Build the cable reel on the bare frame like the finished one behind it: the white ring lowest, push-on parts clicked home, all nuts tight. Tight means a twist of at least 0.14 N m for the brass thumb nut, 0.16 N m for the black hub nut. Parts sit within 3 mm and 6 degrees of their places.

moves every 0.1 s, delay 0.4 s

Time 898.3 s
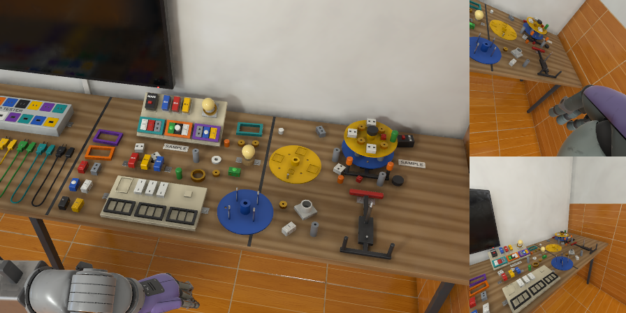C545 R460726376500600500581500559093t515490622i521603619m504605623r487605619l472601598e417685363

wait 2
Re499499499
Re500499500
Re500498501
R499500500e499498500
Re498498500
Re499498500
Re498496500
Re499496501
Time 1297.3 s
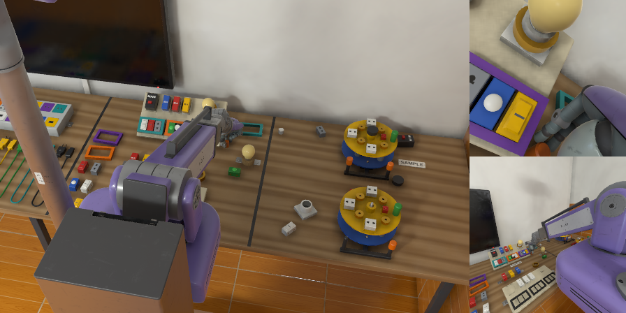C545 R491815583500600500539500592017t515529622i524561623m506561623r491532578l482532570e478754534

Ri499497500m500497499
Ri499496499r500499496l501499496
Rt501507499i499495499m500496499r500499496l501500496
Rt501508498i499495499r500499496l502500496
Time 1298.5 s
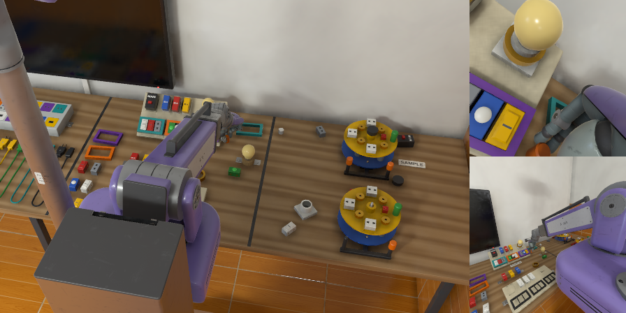C545 R491807583500600500539500592013t515531622i524559622m507559623r492529569l483531559e478749534

R558494462500494500500r500500497l501500500
R558499459500494500500
R556500456500494499500t501511496
R555500454500494499500
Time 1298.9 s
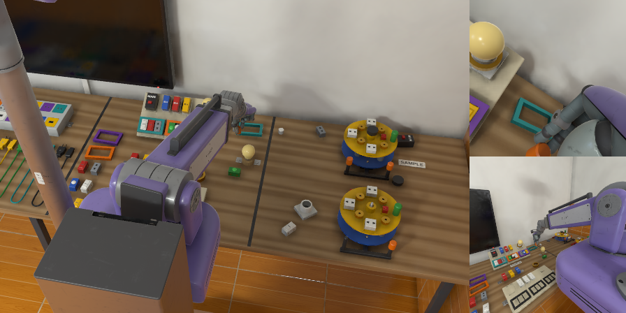C545 R501792577500600500536500593013t515531622i523559622m506559623r492529566l483531557e487735527

R553500452499494499500
R551500451499494500500
R548500449499494500500
R546499447500493499500
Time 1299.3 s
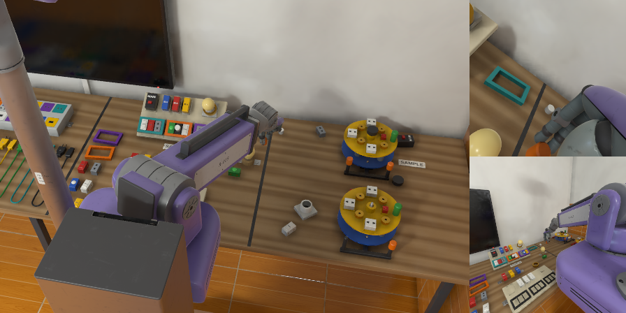C545 R525791559500600501528500596013t516531621i524559622m506559623r492529564l483531557e505734513

R544499444499493499500
R541500443499494499500
R539500442499494500500
R537500441499493500500
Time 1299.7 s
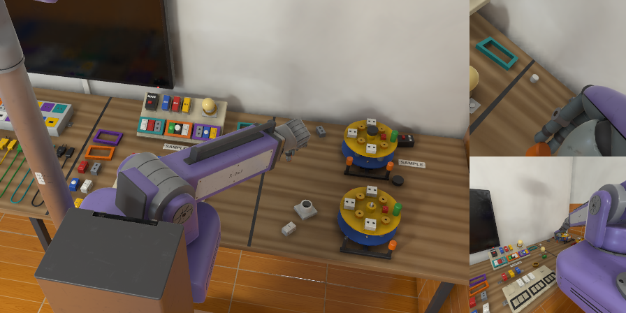C545 R544791540499600501520500598013t516531621i524559622m506559623r492529564l483531557e522734498

R534500440499493500500
R532500437499493500500
R530500436498493500500t500511497m500495498
R527500436498493500500
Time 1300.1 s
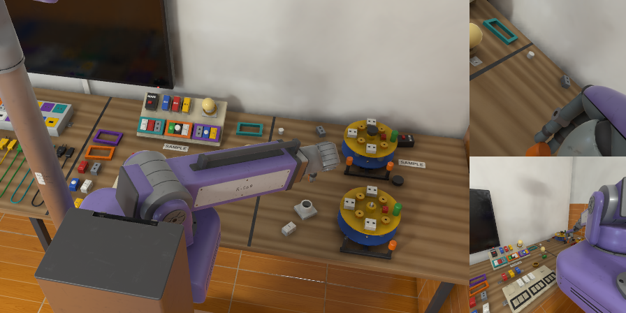C545 R559791518500600501511499599013t516531621i524559622m506559623r492528564l483531557e536734480

R524500437498494500500
R520500440499494500500
R515505450499495500500
R509513466499496500500
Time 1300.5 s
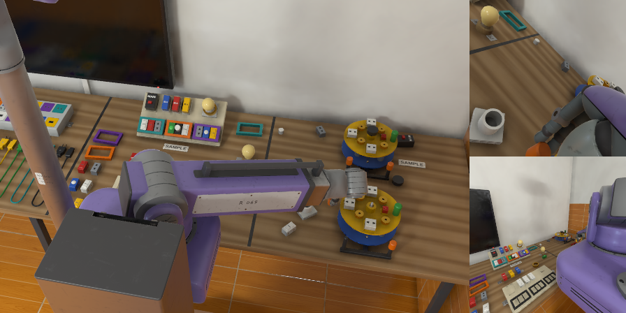C545 R569791497500600501503499600013t515531621i524559622m506559623r492528564l483531557e549734462

R504516483498498500500
hold
R500503499t500507497i500496499m500496498
hold
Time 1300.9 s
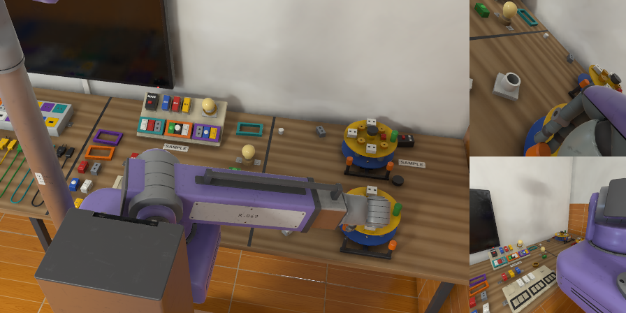C545 R577791474500600502495498600013t515531622i524559622m506559623r492528564l483531557e558735444

hold
Rt500508498
hold
R499500501
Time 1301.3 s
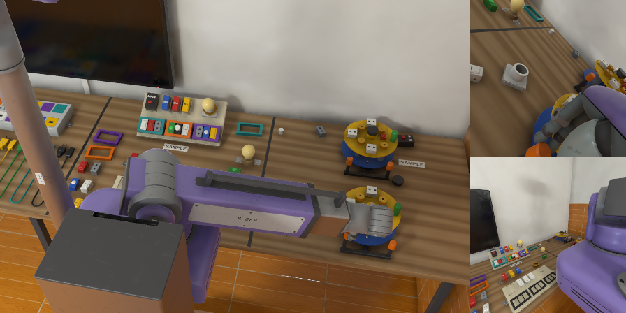C545 R578796469500600500494500600013t515531622i524559622m506559623r492528564l483531557e559738441

hold
R499500501
R499499501
hold
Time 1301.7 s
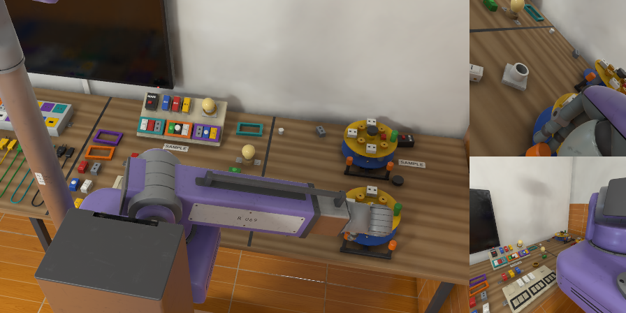C545 R578796469500600500494500600013t514531621i524559622m506559623r492528564l483531557e559738441

hold
R499502501
R499505502
R499507503t502508498
R500508502500500499500
R500510501
R499512500
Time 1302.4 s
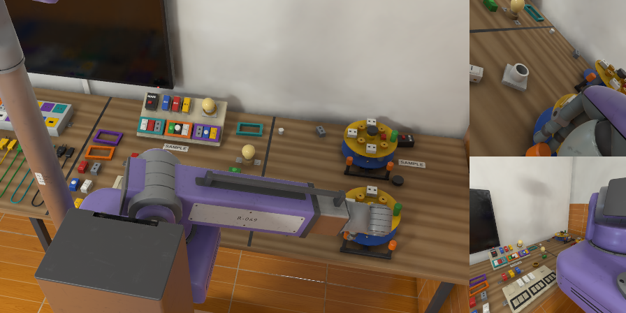C545 R577796470500600500494500600013t514531622i524559622m506559623r492528564l483531557e559738441

R499509500
hold
hold
Rt500509497i498495499
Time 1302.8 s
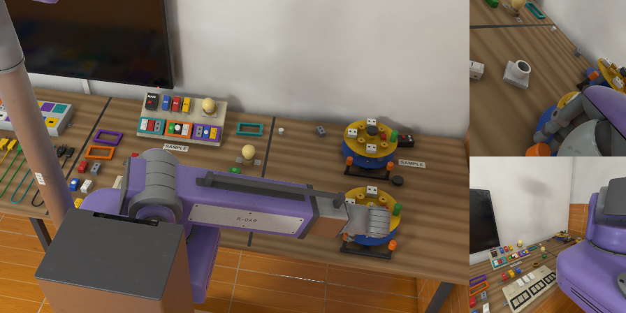C545 R577799471501600500494500600013t515531622i524559622m506559623r492528564l483531557e559741442

Rt500508498i499496499m500497499
Rt500504499i499498500m500498500r500500499
R500499500t501500500i501500500m500499500r500500499l499500500
Rt500499500m500500499r499500500l499500500
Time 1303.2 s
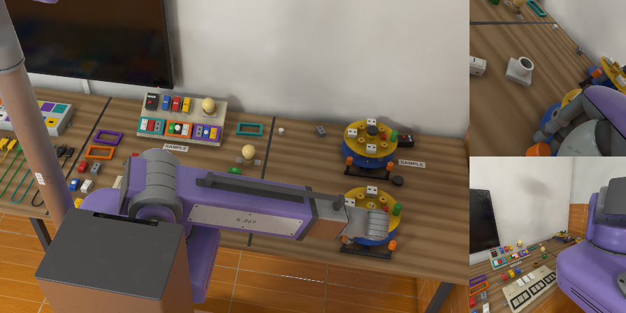C545 R577801471501600500494500600013t516531622i524559622m506559622r492528564l483531557e559743442

Ri500501500m500501499r499500500l501500500
Rt500499500i500501500r501500500l501500500
Rt500499500i500502500m500502500r501500500
Rt500496500i500504500m500504500
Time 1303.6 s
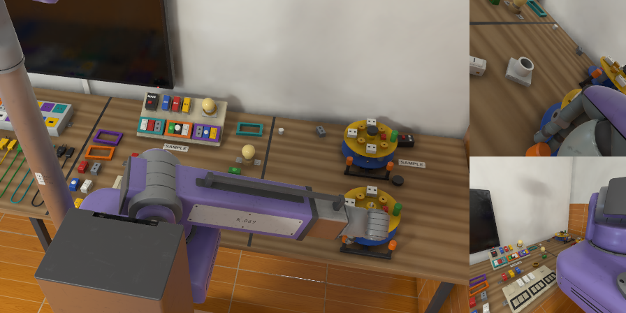C545 R577801470501600500494500600014t515531622i524560622m506559623r492528564l483531557e559743442

Rm500503500
Rt500499500i500504500m500506500r499500504l500500502
Rr499502509l500500508
Ri499503500l500499509
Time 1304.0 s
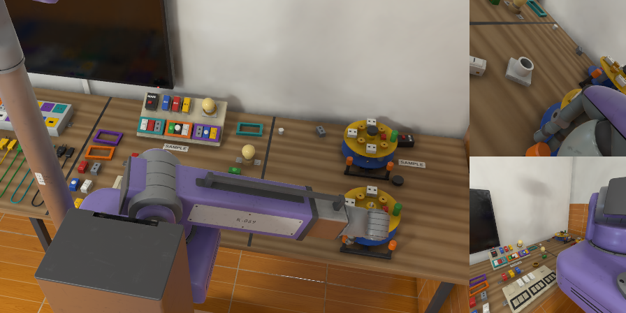C545 R577801470501600500494500600017t515529622i525561623m506561622r492528565l483531556e559743441

R500497501t500499500i499503500m500502500r499502508l499501510
R500487501t500496500i499506500m500505500r500501503l499502507
R502476503t500492500i500509500m500508500r500501503
R509465512500502500500t500490500i500511500m500510500
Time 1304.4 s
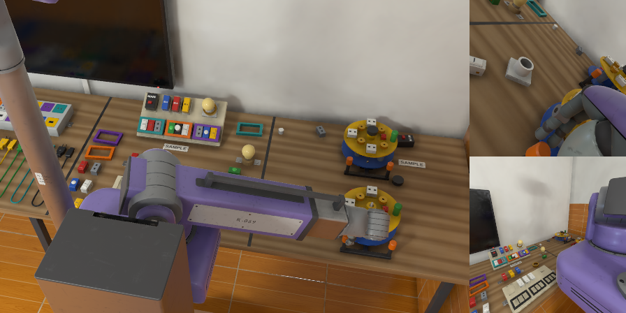C545 R577801470501600500494500600025t515527622i525565623m506567622r492529569l483531559e559743441

R518461524500505500500t500491500i500509500m500508500l500501502
R530470539500508500500r500500501
R539484549500510500500
R545495555501511500500
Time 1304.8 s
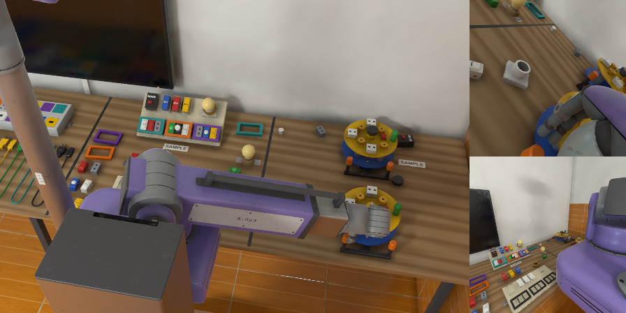C545 R578797471501600500494500600034t515523622i524572623m506572622r492531576l482532569e559739442

R546499556501511500500
R545500556501512500500
R545500556501512499500
R545500557501512499500
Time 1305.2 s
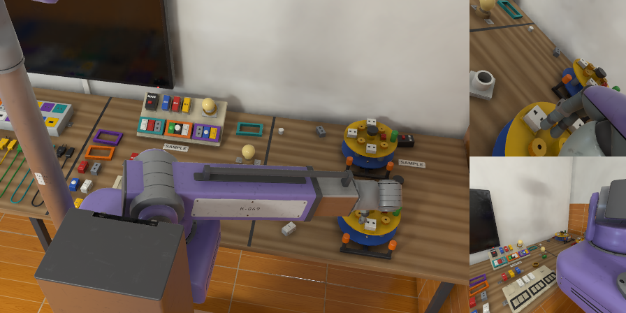C545 R588786483500600499503501600050t515515622i524580623m506580623r492531578l482533570e567730452

R545501556501511499500
R543504554501511499500
R541509551500511499500
R536519544500509499500
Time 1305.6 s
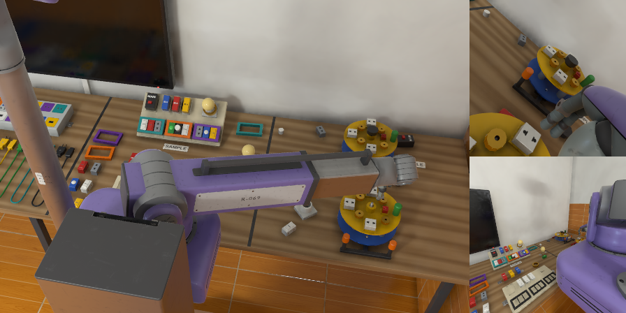C545 R604785501499600499516501599051t515515622i524581623m506580623r492531578l482533570e581730470

R529529537501507499500
R521538526501506499500
R512542516
R506540507
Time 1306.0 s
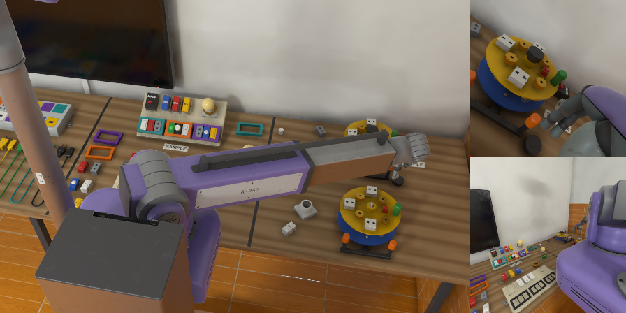C545 R623787524499600499531501595051t515515622i524581623m506580623r492531578l482533570e595732488

R502534503
R500520500
R500508500500501500500
hold
